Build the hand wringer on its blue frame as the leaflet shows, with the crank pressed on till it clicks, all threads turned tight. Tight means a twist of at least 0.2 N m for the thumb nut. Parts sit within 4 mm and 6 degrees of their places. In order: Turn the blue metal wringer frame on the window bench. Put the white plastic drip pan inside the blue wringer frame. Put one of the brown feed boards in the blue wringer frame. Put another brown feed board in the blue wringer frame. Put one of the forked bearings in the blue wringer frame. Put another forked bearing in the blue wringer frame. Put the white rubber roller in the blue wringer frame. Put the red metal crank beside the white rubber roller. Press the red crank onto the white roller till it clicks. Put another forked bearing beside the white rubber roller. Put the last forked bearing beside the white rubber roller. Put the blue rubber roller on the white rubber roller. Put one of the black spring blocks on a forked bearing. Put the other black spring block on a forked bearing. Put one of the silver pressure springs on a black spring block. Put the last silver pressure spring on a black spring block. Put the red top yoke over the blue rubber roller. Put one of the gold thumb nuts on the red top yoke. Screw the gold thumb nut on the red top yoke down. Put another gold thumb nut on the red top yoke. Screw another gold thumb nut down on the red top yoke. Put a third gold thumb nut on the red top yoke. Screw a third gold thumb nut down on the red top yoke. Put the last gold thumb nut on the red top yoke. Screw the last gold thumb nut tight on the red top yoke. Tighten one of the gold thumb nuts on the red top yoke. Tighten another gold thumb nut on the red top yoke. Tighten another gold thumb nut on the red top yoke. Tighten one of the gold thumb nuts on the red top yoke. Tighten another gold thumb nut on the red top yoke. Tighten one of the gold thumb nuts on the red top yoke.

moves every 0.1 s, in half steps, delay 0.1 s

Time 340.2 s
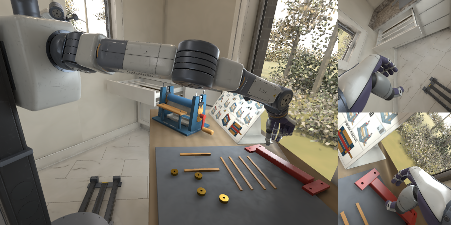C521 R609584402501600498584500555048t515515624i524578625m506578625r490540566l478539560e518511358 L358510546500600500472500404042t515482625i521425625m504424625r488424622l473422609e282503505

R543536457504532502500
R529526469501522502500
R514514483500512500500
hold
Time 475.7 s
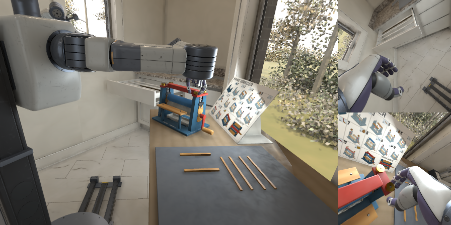C521 R536550462500600500597500476031t515524624i524571626m506570625r490540566l479539560e524509387 L359510546500600500472500404042t515482625i521425625m504424625r488424622l473422609e282503505

R547500510
R527500530
R513500538e502494537
R511500542t506504500
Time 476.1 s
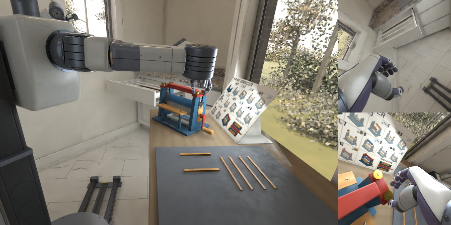C521 R542550465499600499597501477036t507518624i523569626m506570625r490540566l479539560e524509389 L358510546500600500472500404042t515482625i521425625m504424625r488424622l473422609e282503505

R487500544t510507500
R461500537t511511499
R457502504t505508499
R473500468t500501500
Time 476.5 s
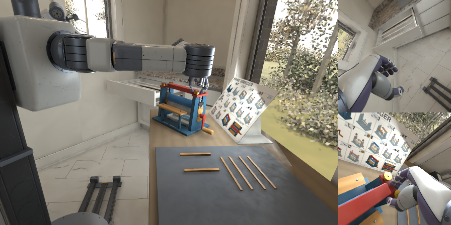C521 R537551472500600500597500476030t518525624i523569626m507571626r490540566l479539560e524509395 L359510546499600500472500404042t515482625i521425625m504424625r488424622l473422609e282504505

R483498444t497499501
R484500443t497498500m499495499
R514500460m499495499
R546500483m500499500
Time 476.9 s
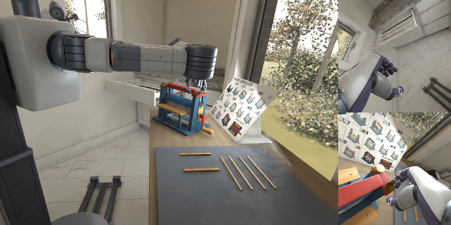C521 R536550462500600500597500476031t515524624i524571626m506569625r490540566l479539560e524509387 L359510546500600500472500404042t515482625i521425625m504424625r488424622l473422609e282504505

R547500510
R527502530m500501500
R513502538e502492537
R511500542t506504500e499496537
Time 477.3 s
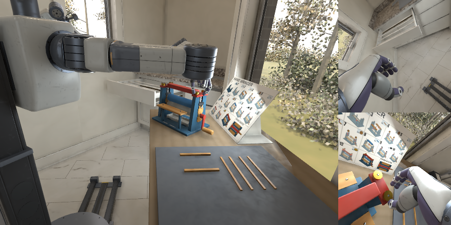C521 R542550465499600499597501477036t507518624i523569626m506570625r490540566l479539560e524509389 L358510546500600500472500404042t515482625i521425625m504424625r488424622l473422609e282504505

R487500544t510507500e500494541
R461502537t511512500e499500540
R458502506
R473498468t500501500
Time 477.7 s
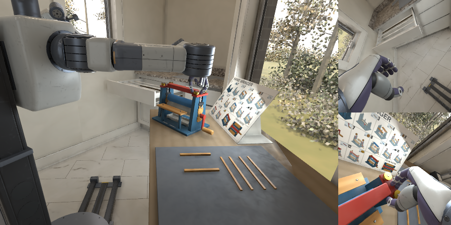C521 R537551472500600500597500476029t518526624i523569626m506571626r490540566l479539560e524509395 L359510546499600500472500404042t515482625i521425625m504424625r488424622l473422609e282504505

R483498444t497498500
R485500440m499495499
R514500460m500495499
R547500485m500499500
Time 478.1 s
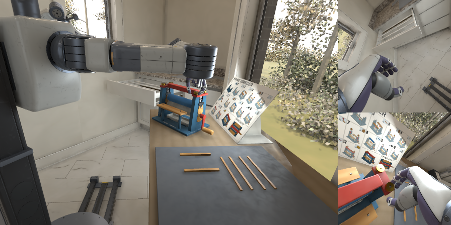C521 R536550462500600500597500476031t515524624i524571626m506570625r490540566l479539560e524509386 L359510546500600500472500404042t515482625i521425625m504424625r488424622l473422609e282504505

R549500512
R527502530
R513500541
R510500544t507503500
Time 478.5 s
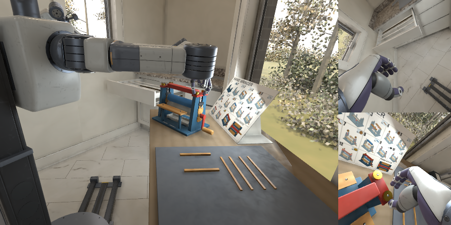C521 R542550465499600499597501476034t505520624i523569626m506569625r490540566l479539560e524509389 L358510545500600500472500404042t515482625i521425625m504424625r488424622l473422609e282504505

R485500548t513505501
R461502540t515511500
R459502507
R475500466t500501500e501494473
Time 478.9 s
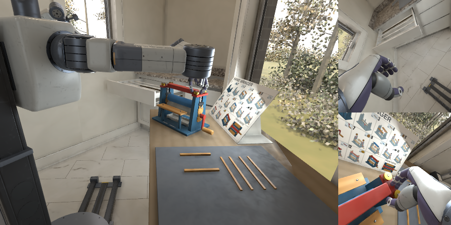C521 R537551472500600500597500477030t519526624i523569626m506571626r490540566l479539560e524510395 L359510547499600500472500404042t515482625i521425625m504424625r488424622l473422609e282504505

R483498441t496498500
R485500440t496498500
R512500461m500496499
R545500486m500499499
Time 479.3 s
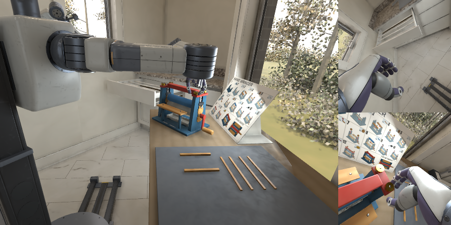C521 R536550462500600500597500476031t515524624i524571626m506570626r490540566l479539560e524509386 L359510546500600500472500404042t515482625i521425625m504424625r488424622l473422609e282504505

R550500513
R527502530m500501500
R513500538
R510500541t507504500
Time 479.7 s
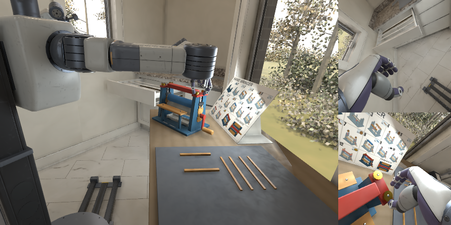C521 R542550465499600499597501476035t506519624i523569626m506570625r490540566l479539560e524509389 L358510545500600500472500404042t515482625i521425625m504424625r488424622l473422609e282504505

R487500547t511506500
R460502546t514511500
R460504530t510510499
R478500511t501502500
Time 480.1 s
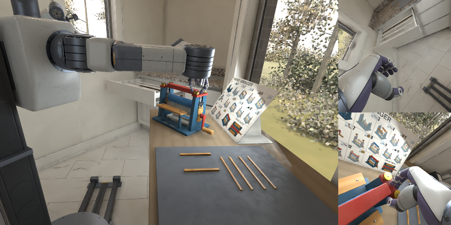C521 R537551473500600500597500476029t518526624i523569626m506570625r490540566l479539560e524510396 L359510546499600500472500404042t515482625i521425625m504424625r488424622l473422609e282504505

Rt497498500
R497498497
Rm499497499
R504500486m499496499e501490486
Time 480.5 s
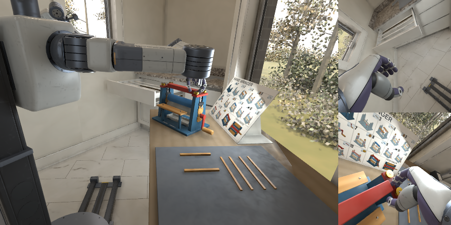C521 R537550473500600500597500476032t515524624i523569626m507572626r490540566l479539560e524510397 L359510546499600500472500404042t515482625i521425625m504424625r488424622l473422609e282504505

R514500463
R516500453500488500500m500496499
R512502467500466500500
R504500489502448499500m500499500
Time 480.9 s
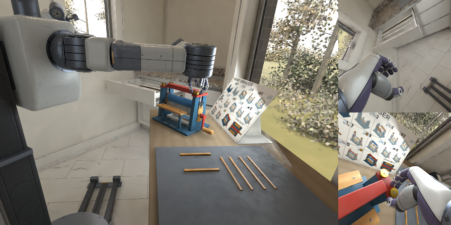C521 R539551466500600500599500485030t515524624i523569626m506568625r490540566l479539560e524509388 L358510546500600500472500404042t515482625i521425625m504424625r488424622l473422609e282503505

R501500502502440499500m500501501
R500500503500438500500
R500500500500436500500m500501500
R500500497500436500500
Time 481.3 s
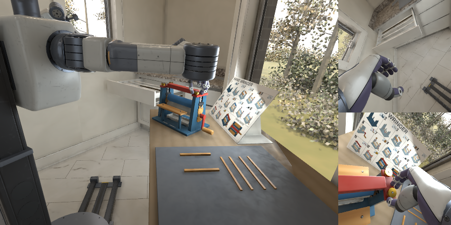C521 R539551466500600499597500524031t515524624i523569626m506569626r490540566l479539560e523509377 L358510546500600500472500404042t515482625i521425625m504424625r488424622l473422609e282503505

R500500497503436500500
R500500500502450499500
R500500500500472500500
hold
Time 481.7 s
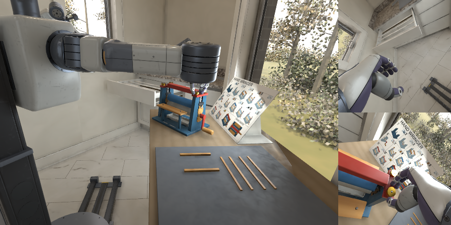C521 R539551466500600500584500555031t515524624i523569626m506569625r490540566l479539560e521509369 L358510546500600500472500404042t515482625i521425625m504424625r488424622l473422609e282503505

hold
hold
R498498504t500505500i500494500m500495500
R495498507t500509500
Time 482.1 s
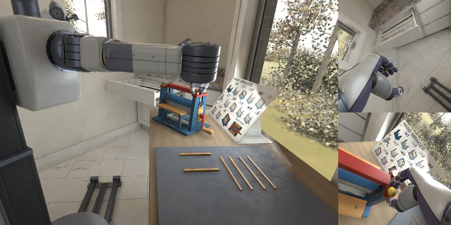C521 R539551466500600500584500555029t515524624i523568626m506569625r490540566l479539560e521509369 L358510546500600500472500404042t515482625i521425625m504424625r488424622l473422609e282503505

Rt500504500i500494500m500495500
Rt500498500i500496500m500495500
Rt501507498i500497499m500498499
Rt502520494i499492497m500493497r500500498l500500498
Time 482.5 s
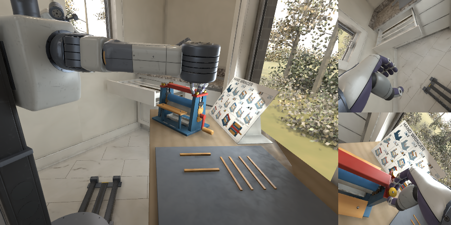C521 R538550467500600500584500555022t514526624i524562626m506563625r490540566l479539560e522509370 L358510546500600500472500404042t515482625i521425625m504424625r488424622l473422609e282503505

Rt504531489i498488495m499489494r500500497l501500497
Rt504532487i498487495m499488494
Rt503531488i498486495m499487494r500500497l501501497
R501500502500502500500r500500497
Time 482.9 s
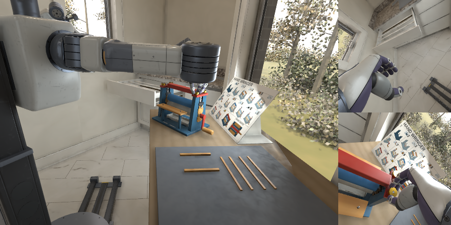C521 R538551467500600500584500555017t515530624i524561625m505562624r490540562l479539556e522509370 L358510546500600500472500404042t515482625i521425625m504424625r488424622l473422609e282503505

R503500500502514499500l500500498
R503500500502528499500m500487494r500500497l500500498
R503500500500538500500
R503500500500540500500r500501497l500501498
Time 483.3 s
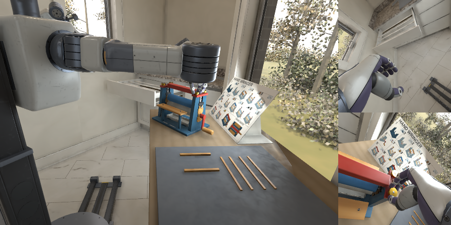C521 R538551467500600500591500542017t514529624i524560625m506563624r491540559l479540554e522509373 L358510546500600500472500404042t515482625i521425625m504424625r488424622l473422609e282503505

R503500500500542500500e508496535
R504500499500542500500
R503500497498542501500t507531488i498489496m499485494r499501499l500501499
R503500497498542501500
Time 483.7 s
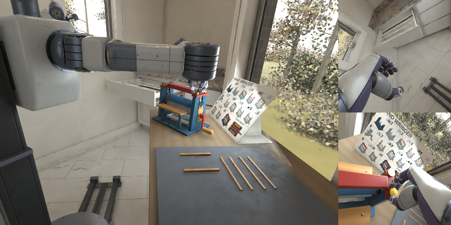C521 R538551467500600500599500517016t511530624i524559624m506563625r490541557l479541552e523509380 L358510546500600500472500404042t515482625i521425625m504424625r488424622l473422609e282503505

R503500497500540500500
R503500497500540500500m500484493r500501499l500501499
R503500497500542500500
R503500497498542501500t509530488r500501499
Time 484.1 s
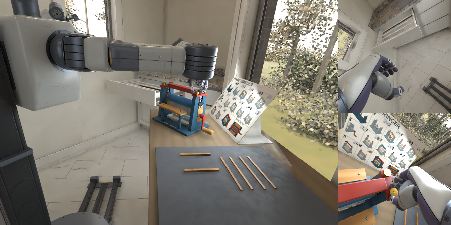C521 R538551467500600501600500491016t510530624i524558624m507564625r490542556l478542551e524509387 L358510546500600500472500404042t515482625i521425625m504424625r488424622l473422609e282503505

R502500496498542501500
R502500496498542501500t511529489i497491497m498484493
R502500496500542500500e499496537
R502502496500542500500t512528490i498492497m498485493e501482533
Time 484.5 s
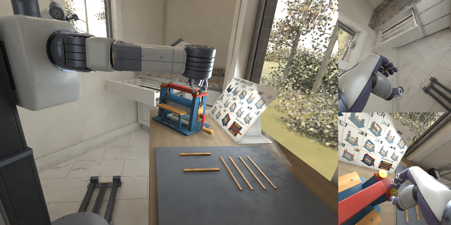C521 R539551468500600500594500465016t510530624i523558625m506564625r490543556l478542551e524510394 L358510546499600500472500404042t515482625i521425625m504424625r488424622l473422609e282503505

R501502494500542500500t513527490e499462530 Le499500498
R502500496498542501500e495450532
R502500496498542501500e494450531
R502500496498542501500e494460531
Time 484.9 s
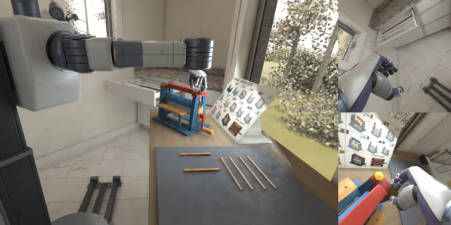C521 R539551468500600501582500442015t510530623i524558624m505564625r490543556l478542551e523502400 L358510546499600500472500404042t515482625i521425625m504424625r488424622l473422609e282504505

R501500494498542501500t514527489e493462529
R501500494498540501500e493468526
R501500494500528500500
Rt515528489i497491496m501484493
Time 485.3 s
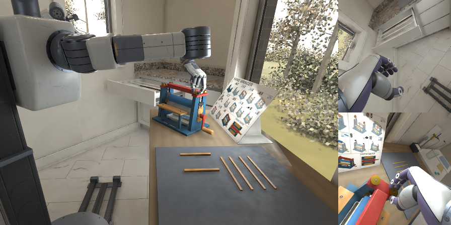C521 R539551468500600500566500425013t517532623i524557624m505564625r490543556l478542551e522497405 L359510546500600500472500404042t515482625i521425625m504424625r488424622l473422609e282503505

Rt507528489i497489496m500480492
Rt507529488m500480491
Rt506530488
R498500494498508501500t506528489i497491496m500481491e498494504
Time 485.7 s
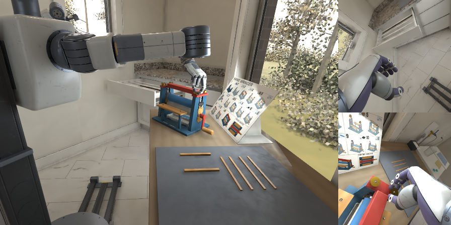C521 R539550468501600500565500424013t516532624i524556624m506564625r490543556l478542551e522496405 L359510546499600500472500404042t515482625i521425625m504424625r488424622l473422609e282503505

R498500494500518503500t506525491i497492497m499484494e496486511
R498502494500526503500t506523492i498494497m499486494e494482515
R496502493498530501500t506520493i498495498m500487494e493480516
R495502494500524500500t508518494i499497499m500487495e494486515
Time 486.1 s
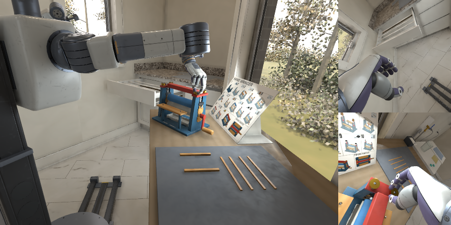C521 R539550468500600501555500416014t513531624i524555624m505565626r490543556l478542551e521493407 L359510546499600500472500404042t515482625i521425625m504424625r488424622l473422609e282503505

R495502494498516501500t509517495i499498499m500487495
Rt510518494i498497499m500483493
Rt510519494
Rt511520493i498496498
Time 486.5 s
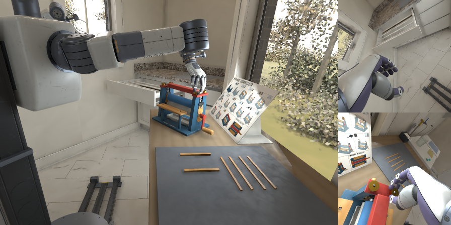C521 R539550468500600500550500413015t512531624i524556624m507566626r490543556l478542551e521492409 L359510546499600500472500404042t515482625i521425625m504424625r488424622l473422609e282503505

Rt508516496i499497499m499487495
Rt503505499i500499500m499495499
Rt500499500i500501500m500501500
R495502494t500497500i500504500m500503500
Rt501495500i500506500m500505500
Rt503490500i500516500m500509499r500498504l501498503
Rt503490500i500516500m499505499r500499504l501497504
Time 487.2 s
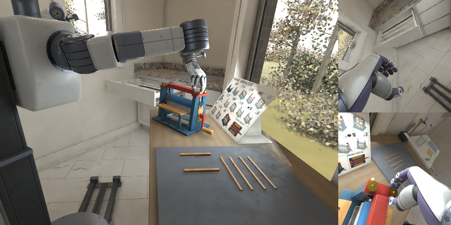C521 R539550467500600500549500413027t513525624i525563624m507571626r490542556l478542551e521493408 L358510546500600500472500404042t515482625i521425625m504424625r488424622l473422609e282503505

Rt502495500i499511500m499501499r500498507l500499504
Ri499502501l500499502
Rt502500501m500499500r500500504l500500502
Rr500500502
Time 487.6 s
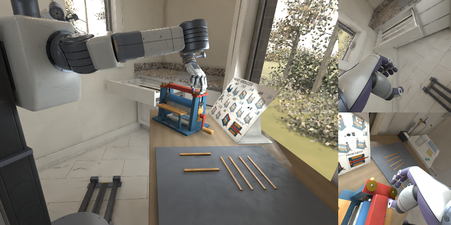C521 R539551467500600500549500413037t513521624i524573625m506573625r490540563l478540556e521493408 L358510546500600500472500404042t515482625i521425625m504424625r488424622l473422609e282503505

Rt503500501r500500502l500500502
Rr500500502
Rt503500500l500500502
R501500502500480500500r500500501e500486490
R503500500502446499500l501500501e502476467
R502500499502416499500t503499500
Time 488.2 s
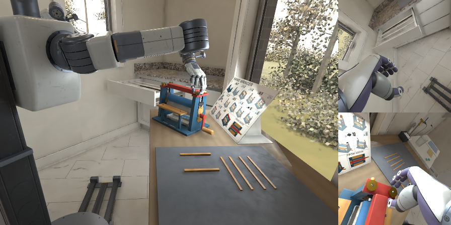C521 R539550467500600500555500417036t515522624i524573626m506573625r490540566l478540559e521490406 L358510546500600500472500404042t515482625i521425625m504424625r488424622l473422609e282503505

R500500497500402500500l501499501
R499500498500400500500t499500500
R500500500500400500500
R500500500500400500500
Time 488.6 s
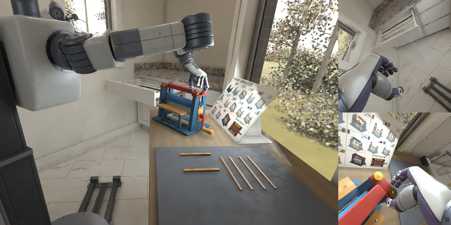C521 R539551467500600500594500465036t516521624i524573626m506573625r490540566l479539559e523492392 L358510546500600500472500404042t515482625i521425625m504424625r488424622l473422609e282503505

R500500500502398499500t499500500
R499500498502398499500
R500500497502398499500
R502498499502420499500
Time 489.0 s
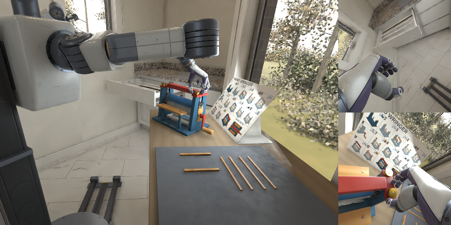C521 R539551467500600500595500530036t515521624i524573626m506573625r490540566l479539560e522498374 L358510546500600500472500404042t515482625i521425625m504424625r488424622l473422609e282503505

R502500499500454500500
hold
hold
hold
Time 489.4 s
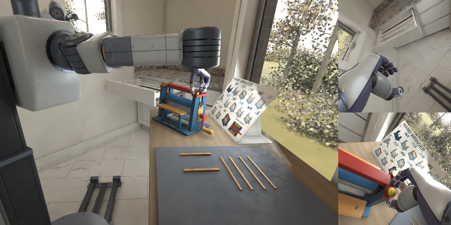C521 R539551467500600500583500556036t515521624i524573626m506573625r490540566l479539560e521501369 L358510546500600500472500404042t515482625i521425625m504424625r488424622l473422609e282503505

R497500503501502502500t500506500i500494500m500495500e500492503
R497500503t500512500i500488500m500488500
Rt500506500i500494500m500494500
R498500501t500508498i499497499m500498499r500500499l500500499
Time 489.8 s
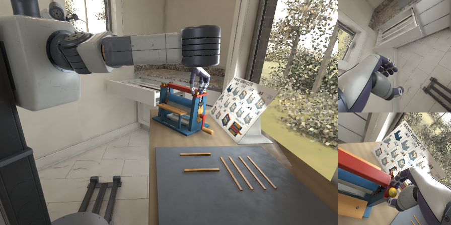C521 R538551467500600500583500555023t515527625i524565626m506565625r490540566l479539560e521499369 L358510546500600500472500404042t515482625i521425625m504424625r488424622l473422609e282503505

Rt502518494i499495497m500496497r500500497l500500498
Rt503529489i498489496m499490495l501500497
Rt503529488i499489496m499489495r500500497
Rt503530488i498488496m499487495r500500497l501501497
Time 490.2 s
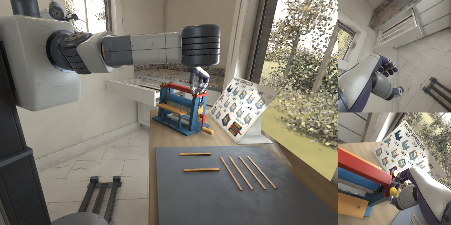C521 R538551467500600500583500555017t515531624i523562624m506564624r490540564l479539557e521500370 L358510546500600500472500404042t515482625i521425625m504424625r488424622l473422609e282503505

Rm500487495r500500497
R504498502500502500500i498488496r500500497l500500498
R504500502500516500500r500500497l500500498
R504500502500530500500l500500498
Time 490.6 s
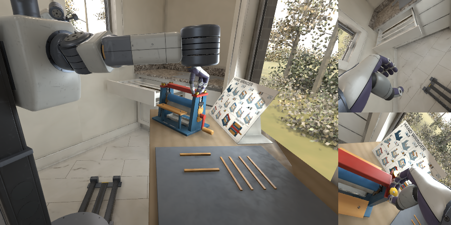C521 R538551467499600500584500554017t515530624i523561624m506564624r490540560l479540554e521499370 L358510546500600500472500404042t515482625i521425625m504424625r488424622l473422609e282503505

R504500502500540500500
R504500502500544500500r500501498l500501498
R504500499500544500500
R506500498499544498500t509530487i499491497m499486494
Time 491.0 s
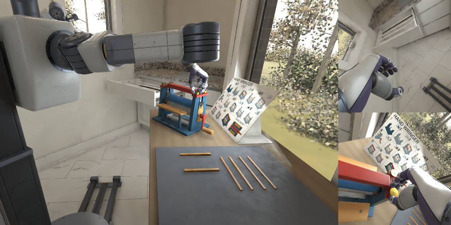C521 R538551468499600501595500532017t510531624i523560624m507565624r491541558l479540552e522497376 L358510546500600500472500404042t515482625i521425625m504424625r488424622l473422609e282503505

R505500496499544498500m499485494r499501499l500501499e503482542
R505500496500544500500
R506500498500544500500t512529488r499501499
R506500498498546501500
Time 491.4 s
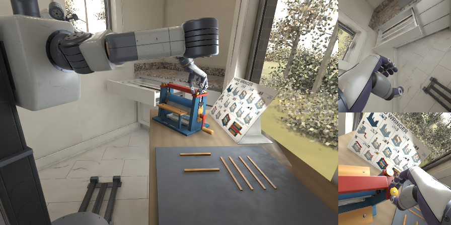C521 R538551467500600501600500506015t508532623i524559624m506565625r490541556l478541551e523494383 L358510546500600500472500404042t515482625i521425625m504424625r488424622l473422609e282503505

R505500496498546501500t515529488i497491497m499484493r500502499
R506500495498544501500e497482541
R505500493499530498500t519529488e497486528
R505500493499516498500e499494514
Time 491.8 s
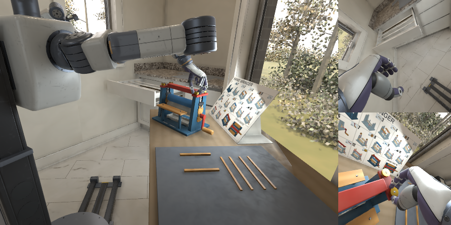C521 R538551468499600501598501480015t505532623i524558624m506565625r490543556l478542551e523491390 L358510546500600500472500404042t515482625i521425625m504424625r488424622l473422609e282503505

Rt521530487
hold
hold
R505500493498516501500t522530486i497491496m499483492
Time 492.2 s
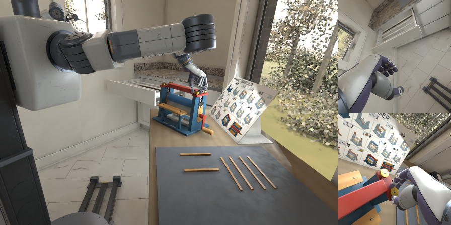C521 R538551468500600501597500478015t507532623i524558624m506565625r490543556l478542551e523492391 L358510546500600500472500404042t515482625i521425625m504424625r488424622l473422609e282503505

R505500493498526501500
R505500493500532500500t523531486
R502500490500532500500t507528488i497489496m500480491
R500500490500522500500t502521491m500480491
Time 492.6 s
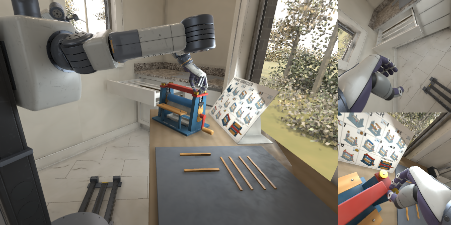C521 R538551468500600501594500465007t523538621i523556623m505565624r490543556l478542551e522491395 L359510547499600500472500404042t515482625i521425625m504424625r488424622l473422609e282503505

hold
Rt503523490m500478490
R498500488
hold
Rt501512496i499496499m500489496
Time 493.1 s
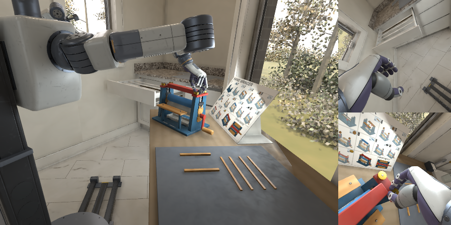C521 R539550468500600501591501460008t521537622i523555623m506565625r490543556l478542551e522491396 L359510547499600500472500404042t515482625i521425625m504424625r488424622l473422609e282503505

Rt500500499i500501500m499500500
Rt500498500i500502500m499502500
Rt500496500i500504500m499504500
Rt498489501i500512501m500509500r500499502l500499501
Rt495486501i500514501m501508500r500496503l500498505
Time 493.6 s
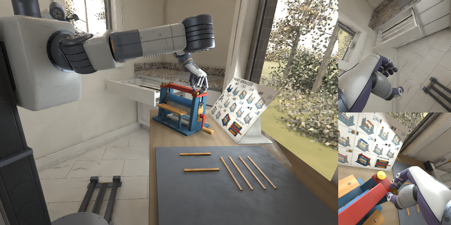C521 R539550467500600501591500459020t522531623i523562624m505570625r490543556l478541551e522491395 L359510546500600500472500404042t515482625i521425625m504424625r488424622l473422609e282503505

Rt492486501i500514501m501502500r500499505l500499504
Rt494493501i500506501r500499504l501498504
Rt498499501i500501500m501498500r500500506l501499504
Ri500498500l501499504
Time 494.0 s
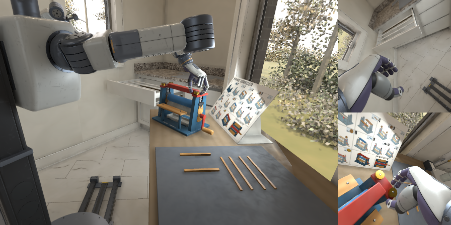C521 R539551467500600501591500458039t515519624i523573625m506572625r490540562l479539556e522491395 L359510546500600500472500404042t515482625i521425625m504424625r488424622l473422609e282503505

Rt500502500r500500504l500501503
Rl500500501
Rt500501500l500500501
R500496500
R500478500
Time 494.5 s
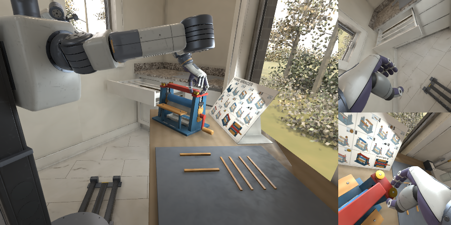C521 R539550467500600500591500458036t515521624i523572625m506572625r490540566l478539560e522491395 L358510546500600500472500404042t515482625i521425625m504424625r488424622l473422609e282503505

R498454501
R495434509500494500500
R488428520500484500500e492468506
R479452538500470500500
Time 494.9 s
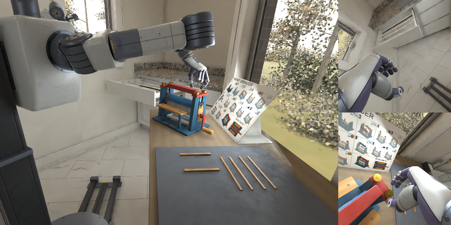C521 R538540469500600501592501462036t515521624i523572625m506572625r490540566l478539560e522488395 L358510546500600500472500404042t515482625i521425625m504424625r488424622l473422609e282503505

R473480548500462500500
R469504554500458500500
R470508555500456500500
R470506555500456500500
